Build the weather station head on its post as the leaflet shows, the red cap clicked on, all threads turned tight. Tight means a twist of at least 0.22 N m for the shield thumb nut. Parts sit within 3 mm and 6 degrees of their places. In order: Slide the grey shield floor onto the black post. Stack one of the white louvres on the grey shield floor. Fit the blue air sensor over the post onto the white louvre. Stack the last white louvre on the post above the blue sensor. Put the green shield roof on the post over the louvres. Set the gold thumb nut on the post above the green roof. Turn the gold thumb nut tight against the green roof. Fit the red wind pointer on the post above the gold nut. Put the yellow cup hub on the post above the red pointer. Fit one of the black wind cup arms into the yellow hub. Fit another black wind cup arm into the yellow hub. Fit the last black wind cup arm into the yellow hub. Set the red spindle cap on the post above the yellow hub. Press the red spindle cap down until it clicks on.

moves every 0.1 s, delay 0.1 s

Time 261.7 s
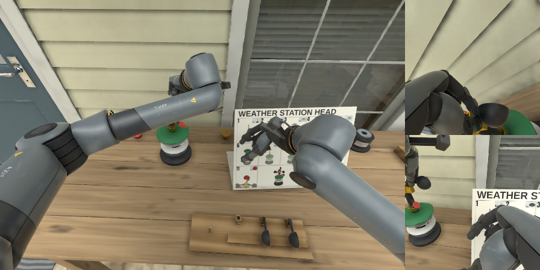C544 R531599340442581505521508597031t517514624i526578625m506543575r487540566e611596252 L481593387471595507536517408000t517461623i524445624m506455564r486457556e429569312 E505544

L500507500
L500508499
L500506500
hold
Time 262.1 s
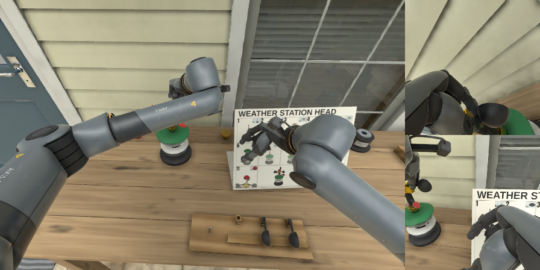C544 R531599340442581505521508597031t517514624i526578625m506543575r487540566e611596252 L481595386471595506536517408000t517461623i524445624m506455564r486457556e428570311 E505544

hold
hold
hold
Lt501495498i499505498
Lt500501500i500501500
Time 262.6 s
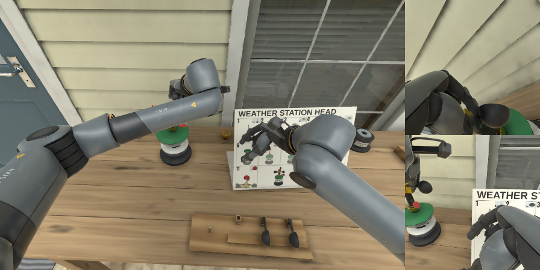C544 R531599340442581505521508597031t517514624i526578625m506543575r487540566e611596252 L481596387471595507536517408000t517461623i524445624m506455564r486457556e429570311 E505544

Li500499500
Lt500501500i500498500
Lt500502500i500498500
Lt500503500i500497500
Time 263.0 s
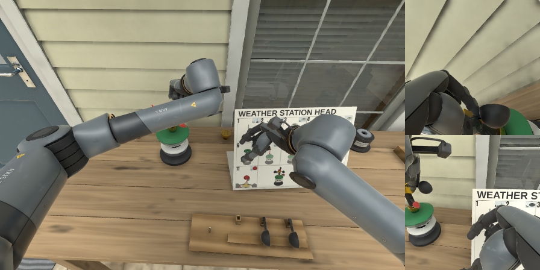C544 R531599340442581505521508597031t517514624i526578625m506543575r487540566e611596252 L481596387471595507536517408000t516463623i524444625m506455564r486457556e429570311 E505544

Lt501508500i501492500m500501504r500501504
Lm500500506r500503506
Lm500500506r500502507
Lt500503500m500500506r500501506
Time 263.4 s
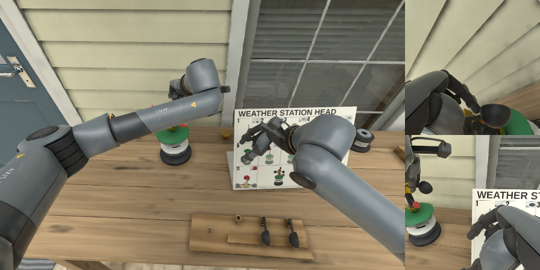C544 R531599340442581505521508597031t517514624i526578625m506543575r487540566e611596252 L481596387471595507536517408006t517469623i525437625m506456567r487458559e429570311 E505544

Lm500500505r500500505
Lm500501504
L500499499
hold
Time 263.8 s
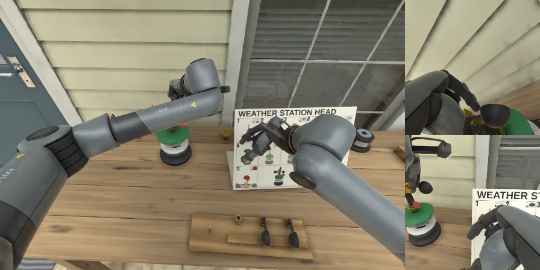C544 R531599340442581505521508597031t517514624i526578625m506543575r487540566e611596252 L481596387471595507536517408010t517472623i525435625m506456573r487460566e429570311 E505544

R508499500 L499491500m500500501
R523497500500501500500e511491487 L499478500e500487503
R537495500500502500500 L502469498501502500500
R547494500500503500500 L506469494501507501500
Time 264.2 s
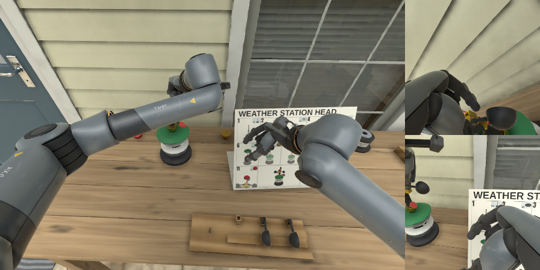C544 R536599340442581506522509597031t517514624i526578625m506543575r487540566e614595249 L481592386471595506536517408010t517472623i525435625m506456575r487459566e429568312 E505544

R552493501500503500500 L510476488500511501500
R553492501500503500500 L512487483500514501500
R552492501500503500500 L517498478500515501500
R552491499500504500500 L523507473500516500500
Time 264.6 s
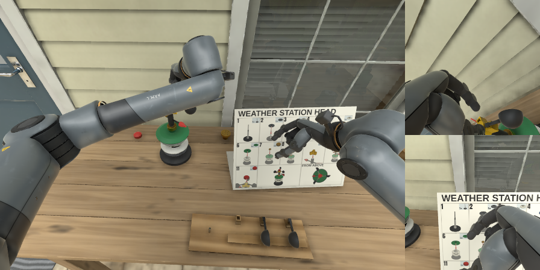C544 R554596341442581508525508596031t517514624i526578625m506543575r487540566e619590238 L484582383471595511525518405010t517472623i525435625m506456575r487459566e425565312 E505544

R553490497500505499500 L528514467501518500500
R552490495499506499500 L530519464501518501500e493510495
R551490493499507500500 L530522463500518501500
R552490492500508500500 L529523465500518500500
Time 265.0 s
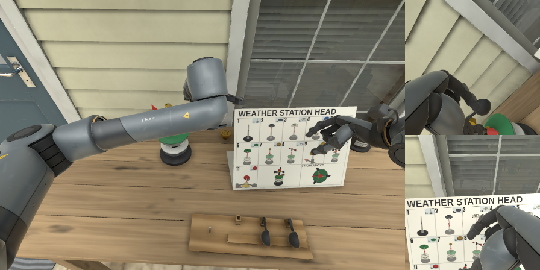C544 R580592340443581512533509594031t517514624i526578625m506543575r487540566e621587229 L496586369474594521496520402010t517472623i525435625m506456575r487459566e422569310 E505544

R552490492500509499500 L529523466500519500500
R551491492500509499500 L528522466500519500500
R551491491500510500500 L527523466501519500500
R551492491499510500500 L527523467501518500500e500508497
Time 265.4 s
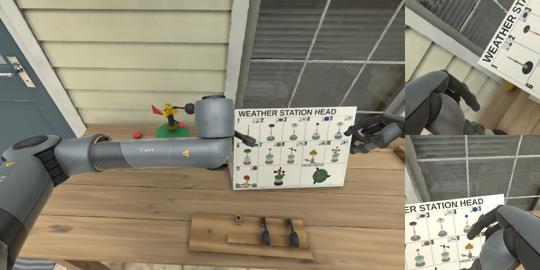C544 R601588337445581519543508590031t517514624i526578625m506543575r487540566e621587222 L507595356480594527472521406010t517472623i525435625m506456575r487459566e421574308 E505544

R552492492499510500500 L527523467500518500500
R552491492500510499500 L528524467500519500500
R551491492500510499500 L529525466500519500500
R550490493500509500500 L530525465501518500500
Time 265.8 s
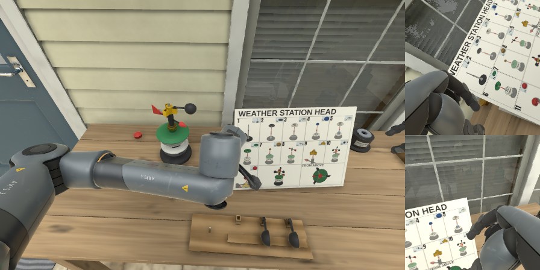C544 R626584332448581527557509581031t517514624i526578625m506543575r487540566e621585220 L521606340489593534444522420010t517472623i525435625m506456575r487459566e422579306 E505544

R545490494500508500500 L530526465501517500500e512510499
R537492495500506499500 L531527467500517500500e513509500
R525495497500504499500 L531528468500517500500e514511499
R510498499 L529530468501517499500e514512497
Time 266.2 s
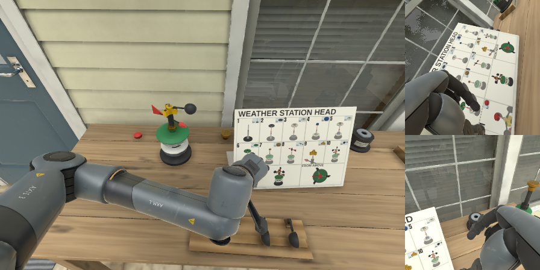C544 R646580330452581533566509574031t517514624i526578625m506543575r487540566e622582221 L535617325497593537425523438010t517472623i525435625m506456575r487459566e428583306 E505544

L525532473501517499500
L520533480500517499500
R499500500 L513531487500514499500
R500500500 L506526493500509500500
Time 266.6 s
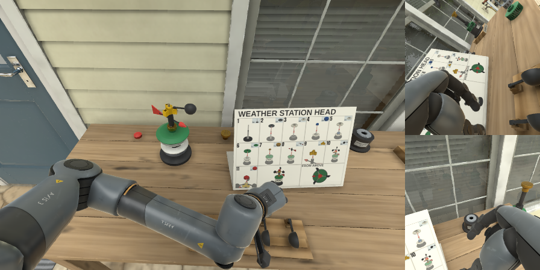C544 R648580329453581534567509573031t517514624i526578625m506543575r487540566e623582222 L547631313507592538412524459010t517472623i525435625m506456575r487459566e433589304 E505544

L502517498500504500500
L500508500
hold
L500499500
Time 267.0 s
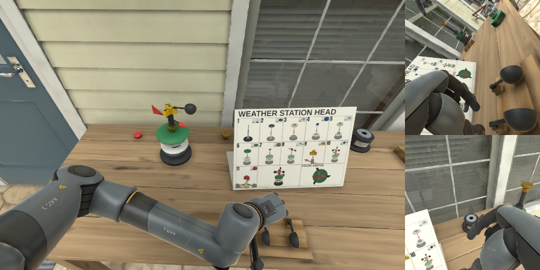C544 R649580329453581534567509573031t517514624i526578625m506543575r487540566e623582222 L549639311511592537409524467010t517472623i525435625m506456575r487459566e433591303 E505544

L500499500
hold
L500501499t500498500i500502500
L499510493e501504498
L499519488500501500500t500494499i499506499m500500498r500500498
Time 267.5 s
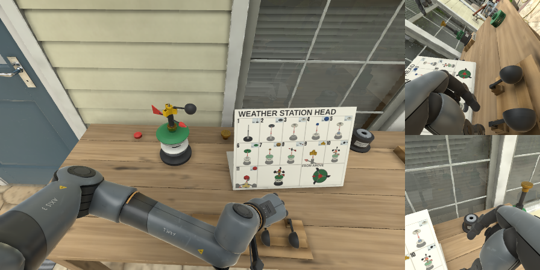C544 R649580329453581534567509573031t517514624i526578625m506543575r487540566e623582222 L549640311511592537409524466009t517471623i525436625m506456575r487459566e433591302 E505544

L499520489t500501500i500501500m500499500r500501500
L499516493t500497499i500503499m500500499r500500499
L499509497t500501501i500498501m500500501r500500501
L500503499t500498500i500502500
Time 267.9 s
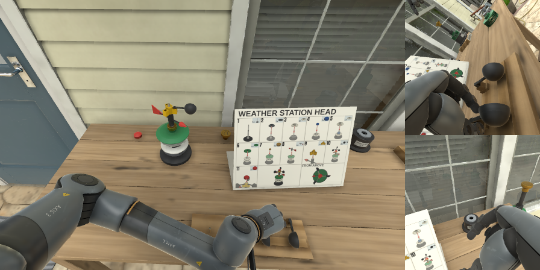C544 R649580329453581534567509573031t517514624i526578625m506543575r487540566e623582222 L548647307511592537409524467005t517469623i525439624m506456574r487460566e433595300 E505544

Lt500495499i499505499m500500498r500500498
Lt500501500i500499500m500500501r500500501
Lt500499501i500501501m500500501r500500501
Lt500499501i500502501
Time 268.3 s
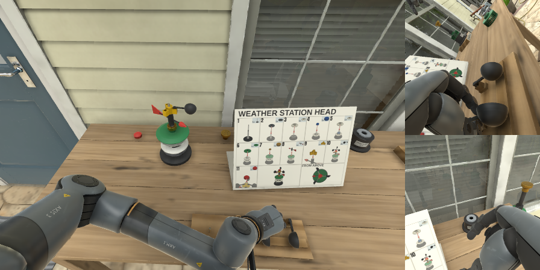C544 R649580329453581534567509573031t517514624i526578625m506543575r487540566e623582222 L548647307511592537409524467002t517467623i525441624m506456574r487460566e433596300 E505544

hold
Lt500495500i499506500
Lt500495500i500506500
Lt500495500i500506500
